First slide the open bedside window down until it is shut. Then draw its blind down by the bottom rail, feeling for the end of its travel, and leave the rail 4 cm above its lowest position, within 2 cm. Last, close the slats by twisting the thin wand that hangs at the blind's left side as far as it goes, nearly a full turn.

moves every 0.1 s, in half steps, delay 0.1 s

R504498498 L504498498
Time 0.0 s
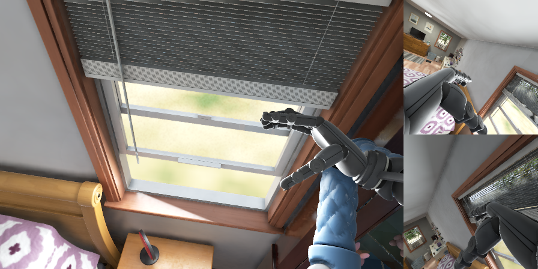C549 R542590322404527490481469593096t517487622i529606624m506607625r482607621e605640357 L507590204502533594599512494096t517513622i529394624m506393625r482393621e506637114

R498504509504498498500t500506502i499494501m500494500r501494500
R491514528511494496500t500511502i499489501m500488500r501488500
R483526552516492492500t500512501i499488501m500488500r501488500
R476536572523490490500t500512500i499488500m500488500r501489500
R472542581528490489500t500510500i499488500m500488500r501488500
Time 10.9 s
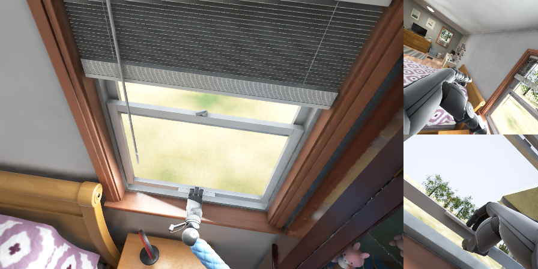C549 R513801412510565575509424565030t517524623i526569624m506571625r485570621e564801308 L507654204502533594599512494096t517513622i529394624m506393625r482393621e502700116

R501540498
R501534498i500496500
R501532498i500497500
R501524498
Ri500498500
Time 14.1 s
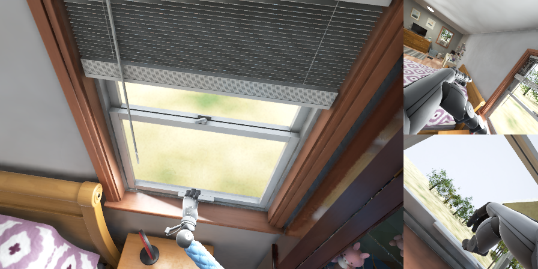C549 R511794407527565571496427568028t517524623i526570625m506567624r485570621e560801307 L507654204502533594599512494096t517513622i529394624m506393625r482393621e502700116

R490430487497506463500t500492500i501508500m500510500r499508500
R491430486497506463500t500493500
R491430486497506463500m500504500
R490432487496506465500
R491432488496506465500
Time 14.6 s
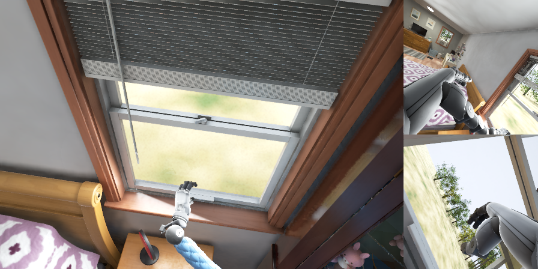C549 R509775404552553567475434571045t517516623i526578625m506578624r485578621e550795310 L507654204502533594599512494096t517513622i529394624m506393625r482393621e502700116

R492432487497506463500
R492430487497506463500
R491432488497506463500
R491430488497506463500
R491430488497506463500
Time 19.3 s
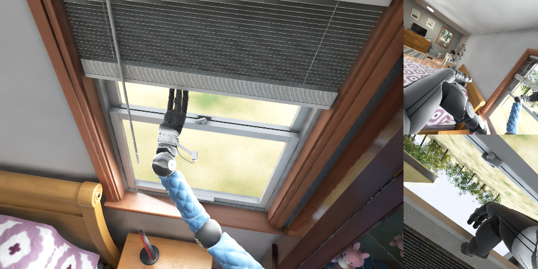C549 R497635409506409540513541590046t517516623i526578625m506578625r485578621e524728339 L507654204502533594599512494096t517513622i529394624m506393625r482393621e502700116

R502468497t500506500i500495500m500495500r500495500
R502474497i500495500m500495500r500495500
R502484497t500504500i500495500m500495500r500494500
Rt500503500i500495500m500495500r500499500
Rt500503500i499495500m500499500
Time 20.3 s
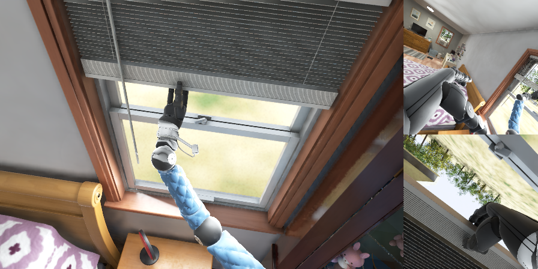C549 R497629410505409540513541590030t517526624i526573625m506573625r485574621e524721338 L507654205502533594599512494096t517513622i529394624m506393625r482393621e502700116

Rt500504500
Rt500499500i500498500
Rt501509497i499492498m500496499r500497499
Rt502520493i499486497m500492498r500496499
R504500495t503528489i499482495m500490497r500495499
R504520495
R504544495m500491497
R504564495i499483495r500495499
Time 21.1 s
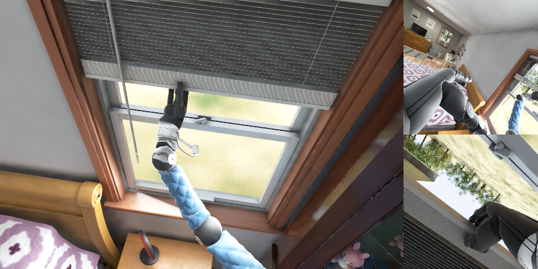C549 R497630410505408540513540591023t516532623i526571625m506572625r485573621e524723339 L507654205502533594599512494096t517513622i529394624m506393625r482393621e502700116

R502576497
R502580497
R504580495
R504582495
R502582497
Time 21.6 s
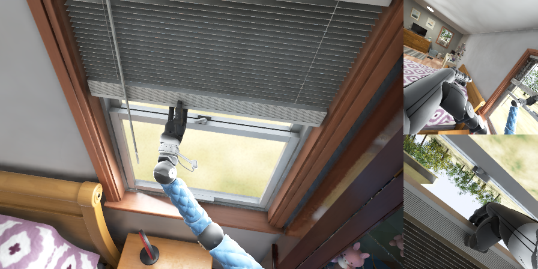C549 R497650410505408540513540591023t516532623i526571625m506571625r485573621e528741341 L507654205502533594599512494096t517513622i529394624m506393625r482393621e502700116

R504580495
R504580495
R502582497
R504582495
R504582495
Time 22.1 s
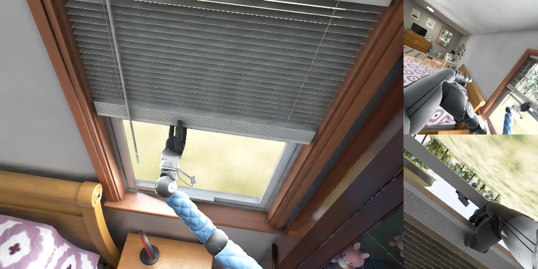C549 R497671410505408539513540591023t516532623i526571625m506571625r485573621e535756341 L507654205502533594599512494096t517513622i529394624m506393625r482393621e502700116

R502580497
R504578495
R502574494
R501556496
R504538495
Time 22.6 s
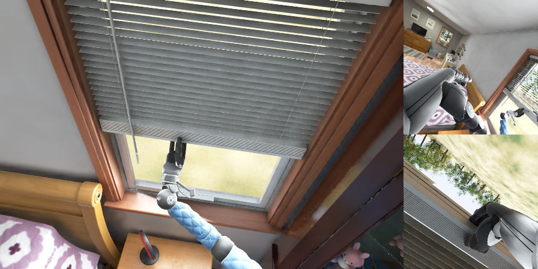C549 R497692410505408539513540591023t516532623i526571625m506571625r485573621e542768339 L507654205502533594599512494096t517513622i529394624m506393625r482393621e502700116

R504522495
hold
hold
hold
R504506495t505526490
R502510494
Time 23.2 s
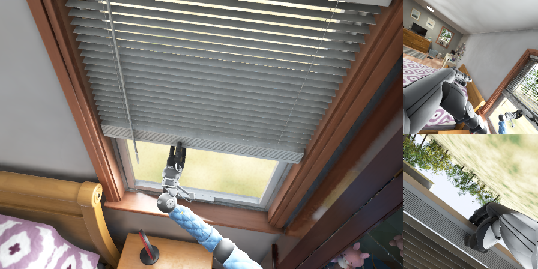C549 R497696410505408539513540591023t516532623i526571625m506571625r485573621e544771339 L507654205502533594599512494096t517513622i529394624m506393625r482393621e502700116

R504514495
R504514495
R504514495
R504514495
R504514495
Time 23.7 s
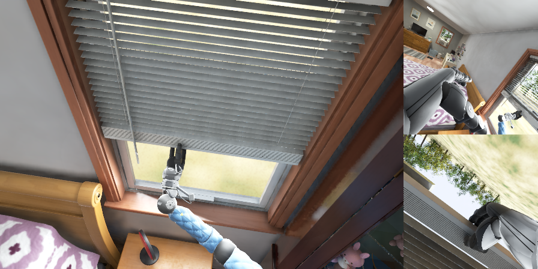C549 R497699410505408539513540591023t517532623i526571625m506571625r485573621e545772339 L507654205502533594599512494096t517513622i529394624m506393625r482393621e502700116

R504514495
R504514495
R504514495
R504512495
R504512495
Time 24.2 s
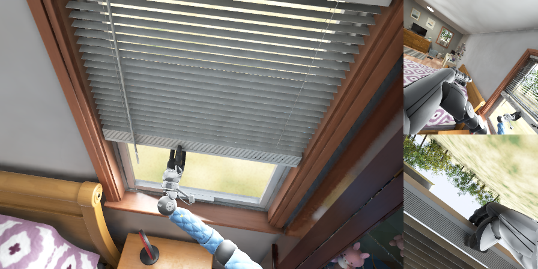C549 R497702410505408540513540591023t517532623i526571625m506571625r485573621e546773338 L507654205502533594599512494096t517513622i529394624m506393625r482393621e502700116

R504514495
R504514495
R504516495
R502520494
R502496497497500500500t504526489
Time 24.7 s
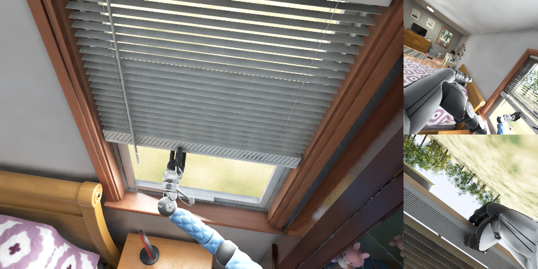C549 R497704410505408539513539591023t516532623i526571625m506571625r485573621e546774338 L507654204502533594599512494096t517513622i529394624m506393625r482393621e502700116

hold
hold
hold
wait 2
R504482495
R504464495
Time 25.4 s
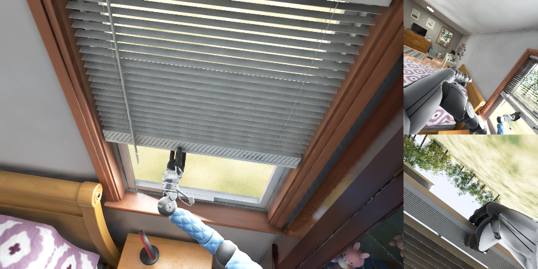C549 R497704410505408539513540591023t517532623i526571625m506571625r485573621e546774338 L507654204502533594599512494096t517513622i529394624m506393625r482393621e502700116

R504448495
R504440495
R505444496
R504452498
R504464498
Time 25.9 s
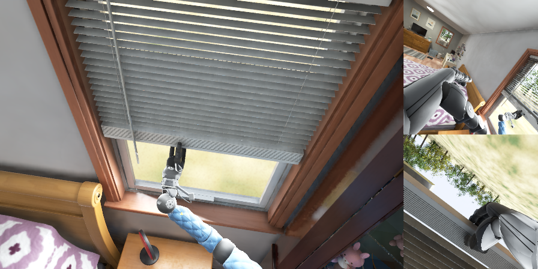C549 R497696410505409541513541590023t517533622i526571625m506572624r485574621e543770339 L507654205502533594599512494096t517513622i529394624m506393625r482393621e502700116

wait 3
Rt501513496i499491498m500495499r500498500
R502486497t500501500i500499500m500499500r500499500
Rt500499500i500501500m500501500r500501500
R504490498t500498500i500501500m500501500r500502500
R504494498t500498500i500501500m500502500r500502500
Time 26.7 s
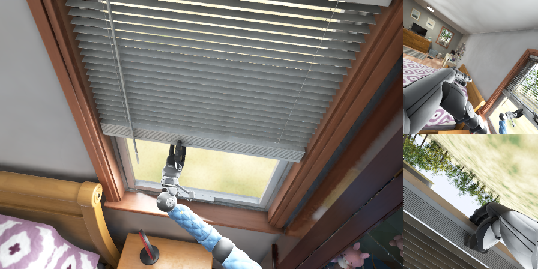C549 R497694410505409540513541591025t517531622i526573625m506573625r485575621e543769339 L507654205502533594599512494096t517513622i529394624m506393625r482393621e502700116

R504502498t500497500i500502500m500502500r500502500
R502520497498498503500t500487501i501507500m500507500r499506500
R502538497497498508500m500505500r500504500
R498546496496496515500i500503500m500502500r500501500
R490544493497494520500i500498500m500498500r500497500
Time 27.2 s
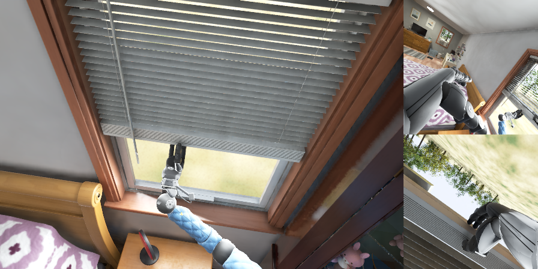C549 R497698409508409541511542590043t517521623i527579625m506580625r484580621e543771338 L507654204502533594599512494096t517513622i529394624m506393625r482393621e502700116

R483528490495490526500i500497500
R477512488495488531500t500499500
R474506485495488534500
R472506484494490535500
R472506484492490534500
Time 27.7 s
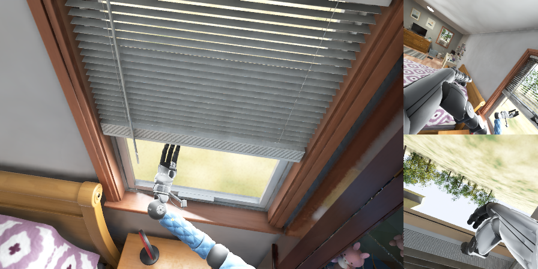C549 R492706407526415546491545589044t517517623i526577625m506578625r485578621e536771333 L507654204502533594599512494096t517513622i529394624m506393625r482393621e502700116

R474506485493488532500
R474506485493488532500
R472508484493488532500t500502500i500497500m500497500r500497500
R472506484495488534500t500508500i499491500m500494500r500495500
R470506483494488535500t500504500i500495500r500495500
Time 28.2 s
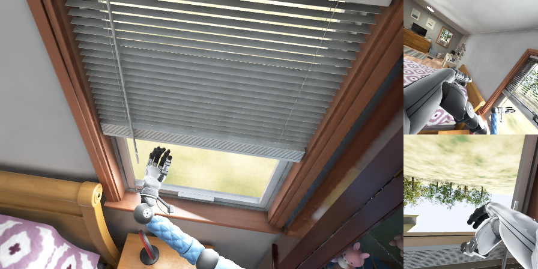C549 R484710404546430555467544584043t517517623i526577625m506577625r485577621e526766327 L507654204502533594599512494096t517513622i529394624m506393625r482393621e502700116

R469508482492488534500t500504500i499494500m500494500r500495500
R467508481493488532500t500503500i500496500m500494500r500495500
R466508479493486532500r500495500
R461510479493486532500t500501500i500499500m500499500r500497500
R457514478493488532500t501504499i500497499m500498499
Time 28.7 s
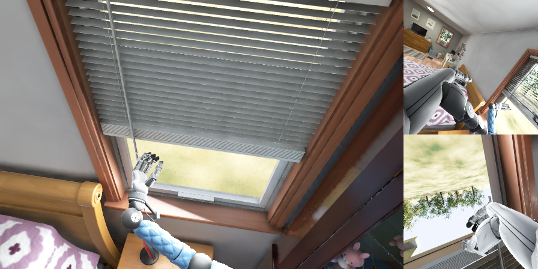C549 R475713400558451565445534576027t517524624i525567625m506567625r485569621e519760321 L507654204502533594599512494096t517513622i529394624m506393625r482393621e502700116

R452514477491488533500t500501500i500499500m500500499
R447514481491486533500t500502500i500498500m500499500
R445516487491486533500t500506499i500497499m500498500
R447518498491488533500t500501500i500501500m500501500
R452516507492488531500m500501500
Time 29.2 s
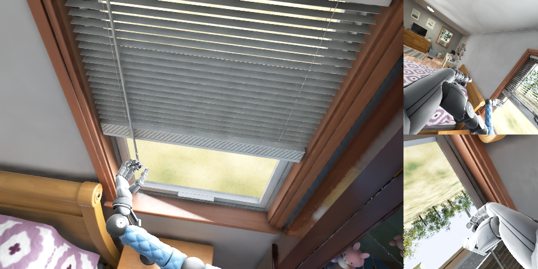C549 R460719395562475575428520566022t517527623i525565624m506566624r486567621e512751315 L507654204502533594599512494096t517513622i529394624m506393625r482393621e502700116

R462514514493488530500
R470512517493488530500
R480506517493490522500
R488504513495494516500
R495502506
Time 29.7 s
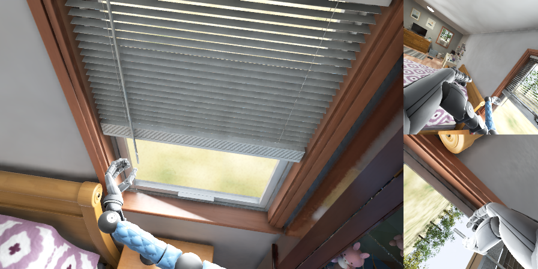C549 R449724399558497582419503558023t517527623i525567625m506567624r486567621e509740315 L507654204502533594599512494096t517513622i529394624m506393625r482393621e502700116

R500498500499498504500
hold
R504496498
hold
hold
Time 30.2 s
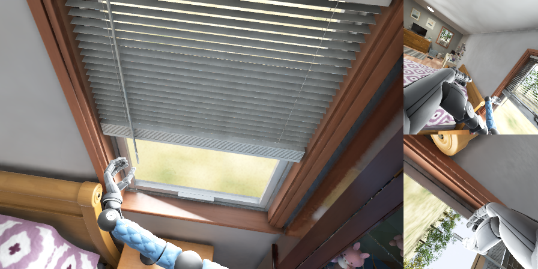C549 R448725400557500582418500557023t517527623i525567625m506567624r486567621e509738316 L507654204502533594599512494096t517513622i529394624m506393625r482393621e502700116

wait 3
R507496498
hold
R507498498
hold
hold
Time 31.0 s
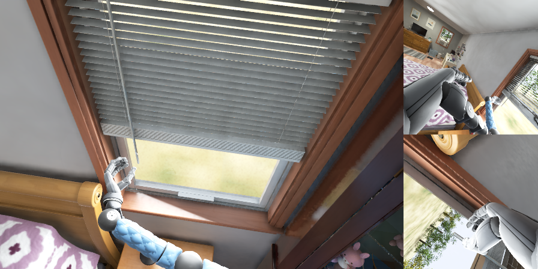C549 R448725400557500582418500557023t517527623i525567625m506567624r486567621e509739316 L507654204502533594599512494096t517513622i529394624m506393625r482393621e502700116

R515494514i500499500r500497500
R526492529t500505499i500497499m500499499r501494500
R528494533t500501500i500498500m500498500r500498500
R524496528t500503500i500496500m500496500r501494500
R520498520t500502501r501494500
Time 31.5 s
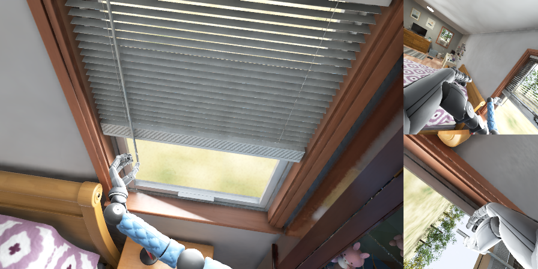C549 R452724406557500582418500557019t517529623i525564624m506566624r486563621e511740318 L507654204502533594599512494096t517513622i529394624m506393625r482393621e502700116

R515498514i500496500m500496500
R510496507500502500500t500504500i500496500m500496500r501494500
Rt500505500i500496500m500496500r501494500
Rt500505500i500495500m500496500r500499499
Rt500499500i500495500m500496500
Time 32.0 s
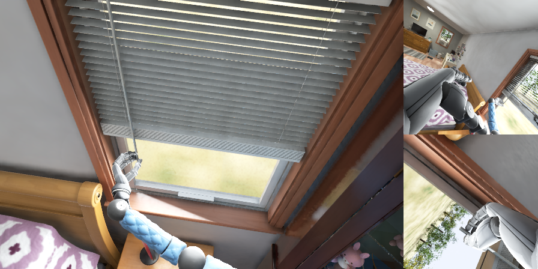C549 R454724409557500582418500557009t517534624i525558625m506559624r487556622e512741320 L507654204502533594599512494096t517513622i529394624m506393625r482393621e502700116

Ri500495500m500496500
Ri500500499m500498500
Rt501510498i500495498m500499499
R507498498500490500500t502517495i499492496m500497498r500499500
R508498496500476500500t502521493i499488496m500495498r500498499
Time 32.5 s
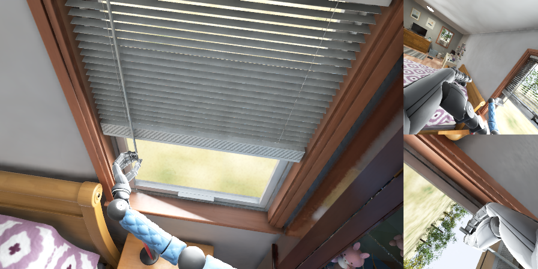C549 R454724409557500582418500557006t517535624i524556625m506557624r487556621e512741320 L507654204502533594599512494096t517513622i529394624m506393625r482393621e502700116

R508498496500466500500m500495498r500497499
R510498497500464500500
R510498497500462500500
R511498498500462500500
R511498498502462501500
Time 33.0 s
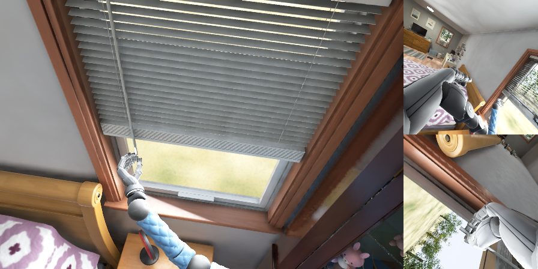C549 R455724409527501596404500527004t516536623i524556625m506557624r487556621e518759320 L507654204502533594599512494096t517513622i529394624m506393625r482393621e502700116

R511498498502462501500
R510498500500462500500
R510496500500462500500
R510496500500462500500e548512546
R510498500500462500500e551506548
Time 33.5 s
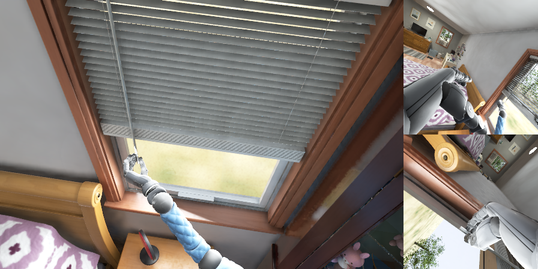C549 R455724409490500600400500490004t516536623i524556625m506557624r487556621e530769328 L507654204502533594599512494096t517513622i529394624m506393625r482393621e502700116

R510496500500462500500e556500552
R510496500498462499500
R509496502498460499500
R509498502499460502500
R509498502499462502500
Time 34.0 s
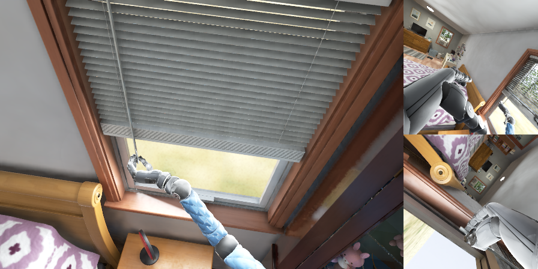C549 R456724409455500589411501455004t517536623i524556625m506557624r487556621e546768342 L507654205502533594599512494096t517513622i529394624m506393625r482393621e502700116

R509498502498462499500e535472533
R509498502498460499500e519472524
R508498503499462502500
R508496503499468502500
R507496500500474500500
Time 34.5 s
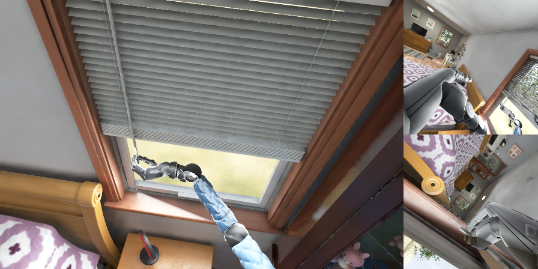C549 R456724409427500568432500427004t516536623i524556625m506557624r487556621e555761350 L507654204502533594599512494096t517513622i529394624m506393625r482393621e502700116

R506496499500484500500
hold
hold
R504496498500498500500t503514495i499491496m500496498
R506496499500496500500t501505499i500497499m500499500r500499500
